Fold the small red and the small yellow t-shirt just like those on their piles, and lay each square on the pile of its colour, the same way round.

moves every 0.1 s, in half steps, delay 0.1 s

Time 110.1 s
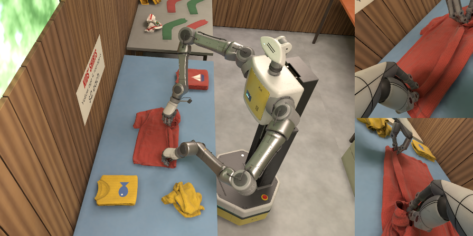C548 R509889592500600500439500421000t520555630i527565637m507558635r489554632e534782679 L510891518500600499592499460000t520443629i527434637m505444634r489446631e597827448

Rt504530480 Lt503473482
Rt504530480 Lt503473482
Rt504530480 Lt503473482
Rt504530480 Lt503473482
Rt504530480 Lt503473482
Rt504530480 Lt503473482
Rt504530480 Lt503473482
Rt504530480 Lt503473482
Rt504530480 Lt503473482
Rt504530480 Lt503473482
Rt504530480 Lt503473482
Rt504530480 Lt503473482
Rt504530480 Lt503473482
Rt504530480 Lt503473482
Rt504530480 Lt503473482
Rt504530480 Lt503473482
Rt504530480 Lt503473482
Rt504530480 Lt503473482
Rt504530480 Lt503473482
Rt504530480 Lt503473482
Rt504530480 Lt503473482
Rt504530480 Lt503473482
Rt504530480 Lt503473482
Rt504530480 Lt503473482
Rt504530480 Lt503473482
Rt504530480 Lt503473482
Rt504530480 Lt503473482
Rt504530480 Lt503473482
Rt504530480 Lt503473482
Rt504530480 Lt503473482
Rt504530480 Lt503473482
Rt504530480 Lt503473482
Rt504530480 Lt503473482
Rt504530480 Lt503473482
Rt504530480 Lt503473482
Rt504530480 Lt503473482
Rt503526484i494473488m499490495r500502500 Lt502477485i493529487m500508495r500498500
Rt499505496i496488494m500501498r500510500 Lt498497497i496514494m501497499r500490501
Rt496480503i498505498m500514500r500518500 Lt495522504i497496498m501484501r500481501
Rt495470505i499511499m501516501r500522501 Lt494532505i497489498m501483501r500478501
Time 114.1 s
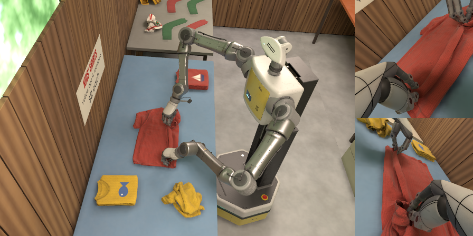C548 R509889592500600500439500421000t519553629i526566636m506561634r489562632e534782679 L510891517500600499592499460000t520444628i527433636m505441633r489437632e597827448

Rt494466505i499512499m501519501r500514500 Lt493537507i497488499m501479502r500486499
Rt497481502i500509500m500509501r500507499 L503498499t497520503i499491500m501490501r500493499
Rt499495500i500503500m500503500r500502499 Lt499505501m500496501
Li501501500
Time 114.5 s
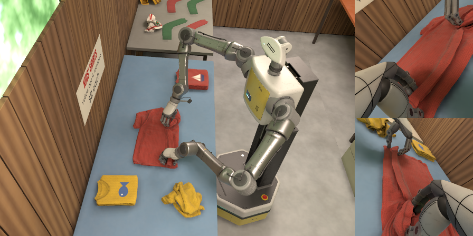C548 R509889592500600500439500421038t514523634i525577635m507578635r489576631e534782679 L510891517500600499592499460040t514478634i524422635m507422635r489423631e597827448

R500494500 L494498501m500501500
R498486499t500501500i500499500 L480498502
R496478500500502500500 L472498503t500499500
R494470501500506500500 L468498506
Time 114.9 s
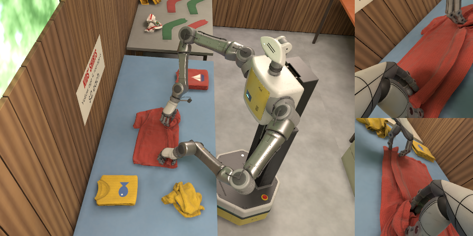C548 R508887592500600500438500421036t514524634i525577635m507577635r489577631e534780679 L506891518500600499592499460036t514476634i525423635m507423635r489423631e595827450

R492464505499510502500 L468496506
R493464507502512501500 L469492504e474486519
R494468510502512501500 L476490504
R497478512500510500500 L484488499
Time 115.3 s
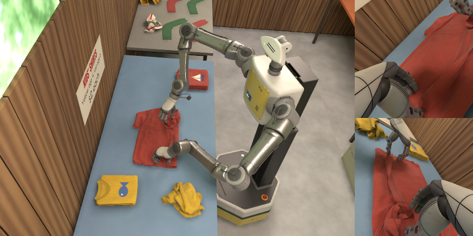C548 R506880593500600500433500426036t514525634i525577635m507577635r489577631e535776680 L500890519501600499592499460036t514475634i525424635m507423635r489423631e591825452

R498482515500510500500 L489484498
R497476519500512500500 L487478499
R496470526500518500500 L481472497
R494468532500522500500e513470513 L474464496
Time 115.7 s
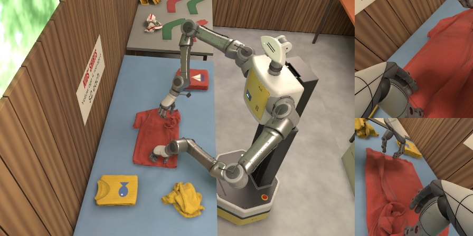C548 R504875598500600500425500434036t514525634i525577635m507577635r489577631e538771684 L495886518500600499592499460036t514475634i525424635m507423635r489423631e587821454

R493470533502524501500 L469460492
R491474532502524501500 L466458490
R492478531500522500500 L468460487
R493480529500522500500 L466460486
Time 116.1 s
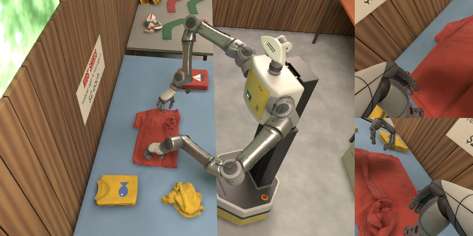C548 R502869606500600500414500449036t514525634i525577635m507577635r489577631e542766688 L488877516500600499592499460036t514475634i525424635m507423635r489423631e582815455

R494484525500520500500 L467464484
R494490520500516500500 L474470486
R498494515502512501500e505506508 L480476487
R501496510502508501500e505514508 L486484489
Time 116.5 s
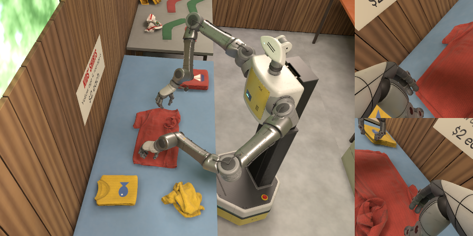C548 R501867611500600500408500460036t514525634i525577635m507577635r489577631e544765691 L481871514501600499592499460036t514475634i525424635m507423635r489423631e579810456

R501498506500504500500 L491488492
R501498503500502500500
hold
hold
hold
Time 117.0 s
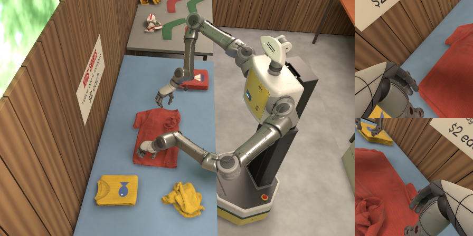C548 R500867612500600500407500462036t514525634i525577635m507577635r489577631e545766692 L479870513500600499592499460036t514475634i525424635m507423635r489423631e578809457

R507500493500502500500
R513500487500504500500
R517502480502506501500
R523506475500508500500
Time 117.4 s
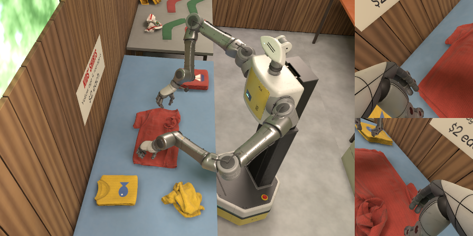C548 R502867609500600500406500465036t514525634i525577635m507577635r489577631e543767690 L480870513500600499592499460036t514475634i525424635m507423635r489423631e578809457

R529512469500510500500
R531516466500510500500
R530520464500510500500
R528524468500512500500e468530458
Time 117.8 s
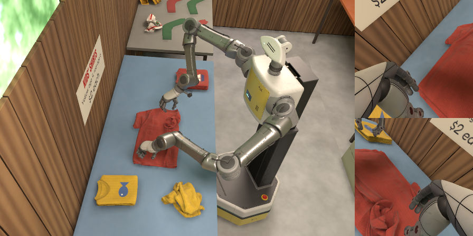C548 R508871602500600500404500472036t514525634i525577635m507577635r489577631e538773684 L480870513500600499592499460036t514475634i525424635m507423635r489423631e578809457

R527528470500512500500e469534459
R523534472500510500500e472538463
R518540479500508500500e473542464
R514542485502508501500e482540469 Le497504505
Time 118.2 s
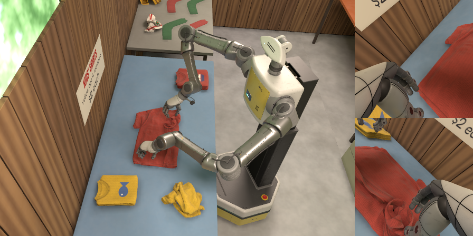C548 R513879597500600500402500480036t514525634i525577635m507577635r489577631e532781676 L479870513500600499592499460036t514475634i525424635m507423635r489423631e578809457

R508540491502506501500e487538475 Le495498504
R507532493500504500500e492530483
R505524496e494520487
R504518498
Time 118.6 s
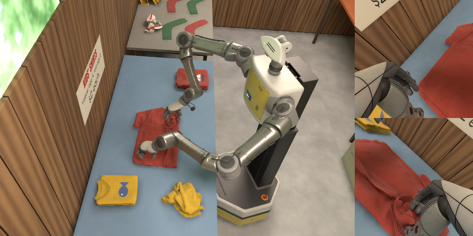C548 R514886595500600500401500484036t514525634i525577635m507577635r489577631e531787673 L480870513500600499592499460036t514475634i525424635m507423635r489423631e578808457

hold
hold
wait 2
Rt500503500i500497500m500497500r500497500
Rt501504500i500496500m500495500r500495500
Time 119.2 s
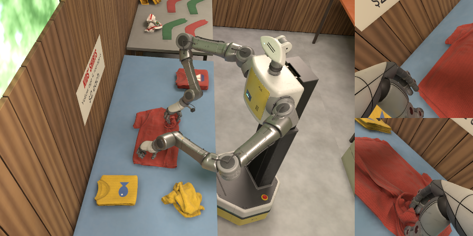C548 R514888595500600500401500484035t514525634i525576635m507576635r489577631e530788672 L480870513500600499592499460036t514475634i525424635m507423635r489423631e578808457

Rt501504500i500496500
Rt501504500i500496500m500495500r500495500
Ri500496500m500495500r500495500
Rt501503500i500496500m500495500r500495500
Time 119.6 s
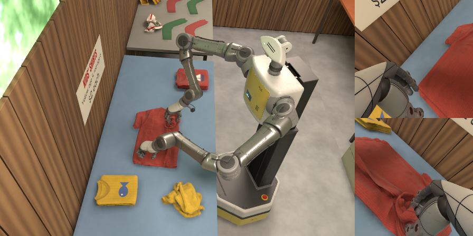C548 R514888595500600500401500484025t515529634i525571635m507571635r489571631e530788672 L480870513500600499592499460036t514475634i525424635m507423635r489423631e578808457

Rt501503500i500496500m500495500r500495500
Rt501503500i500496500m500495500r500495500
Rt501503500i500495500m500495500r500495500
Rt501504500i500495500m500495500r500495500
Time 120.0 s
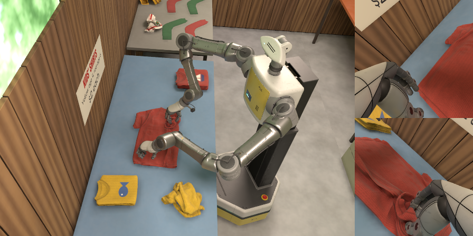C548 R514888595500600500401500484016t516533634i525566635m507564635r489565631e530788672 L480870513500600499592499460036t514475634i525424635m507423635r489423631e578808457

Ri500495500m500495500r500495500
Rt501504500i500495500m500495500r500495500
Rt501504500i500495500m500495500r500495500
Ri500495500m500495500r500495500
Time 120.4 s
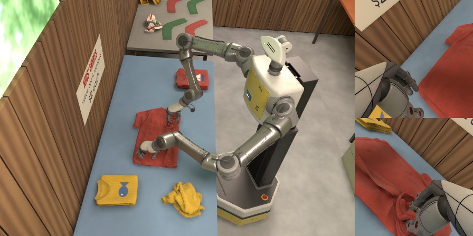C548 R514888595500600500401500484005t516537634i525560636m507558636r489558631e530788672 L480870513500600499592499460036t514475634i525424635m507423635r489423631e578808457

Rt501504501i500495500m500495500r500495500
Ri500494500m500494500r500495500
Rt501505500i500494499r500496500
Rt501508500
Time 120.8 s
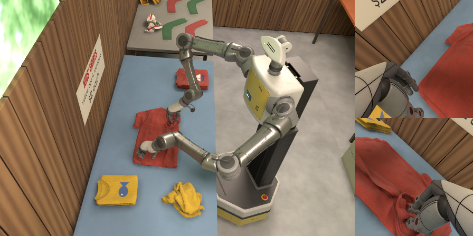C548 R514888595500600500401500484000t516538636i525554636m507554637r489553632e530788672 L480870513500600499592499460036t514475634i525424635m507423635r489423631e578808457

Rt501506498i499498499
Rt503524491i497489495m499491495
Rt506541480i493479490m498486492
Rt508553470i492474486m498483490
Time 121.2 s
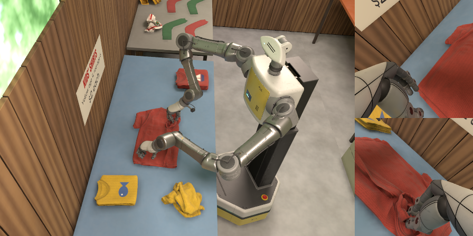C548 R514888595500600500401500484000t516538636i525551635m507553637r489552632e530788672 L480870513500600499592499460036t514475634i525424635m507423635r489423631e578808457

Rt508552470m497484490
Rt508552470i491476486
Rt508551470
Rt508550470
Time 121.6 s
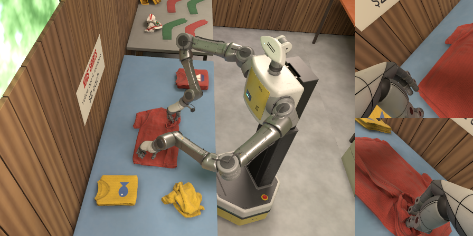C548 R514888595500600500401500484000t517540635i526553635m507553636r489552632e530788672 L480870513500600499592499460036t514475634i525424635m507423635r489423631e578808457

Rt507550470i491474485
Rt507550470
Rt507549471
R503496499t507549471
R503490499t507549471
R504482500t507549471
R506476502t507549471
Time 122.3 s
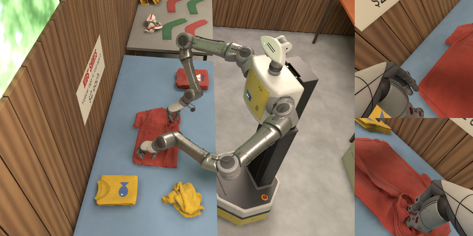C548 R514887595500600500401500484000t517541635i526553635m507553636r489552632e530788673 L480870513500600499592499460036t514475634i525424635m507423635r489423631e578808457

R511472502500496500500t507549471
R512466503500494500500t507549471
R512462503500494500500t507549471
R515462502500494500500t507549471e505472510
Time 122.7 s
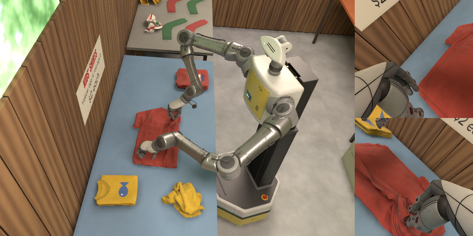C548 R516879596500600500402500480000t517541635i526553635m507553636r489551632e532783676 L480870513500600499592499460036t514475634i525424635m507423635r489423631e578808457

R518464502500494500500t507549471e504470509
R518466505500492500500t507549471
R520466506500490500500t507549471
R523466505500490500500t507549471
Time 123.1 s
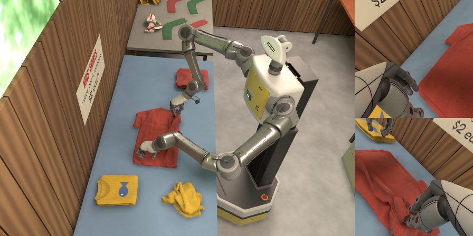C548 R519872597500600500403500475000t517541635i526553635m507553636r489551632e534777680 L480870513500600499592499460036t514475634i525424635m507423635r489423631e578808457

R524466503500490500500t507549471
R523468505500490500500t507549471
R525474497500488500500t507549471e496450483
R527478496500488500500t507549471e475390432
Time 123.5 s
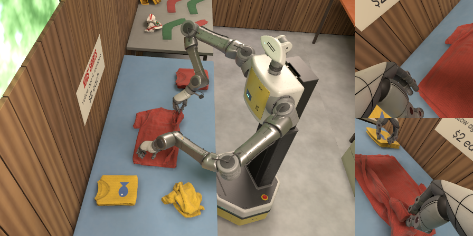C548 R524866598500600500405500468000t517541635i526553635m507553636r489551632e537774683 L480870513500600499592499460036t514475634i525424635m507423635r489423631e578808457

R517480506t507549470e478378427
R508484510503496499500t507549470e494424458
R506490506501496498500t507549471e501466484
R505496503t507549471
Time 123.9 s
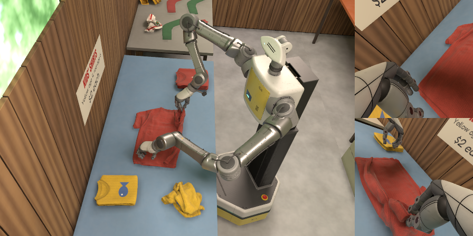C548 R527862598499600500407499462000t517541635i526553635m507553636r489551632e534753672 L480870512500600499592499460036t514475634i525424635m507423635r489423631e578808457

Rt507549471
Rt507549471
Rt507549471
Rt507549471
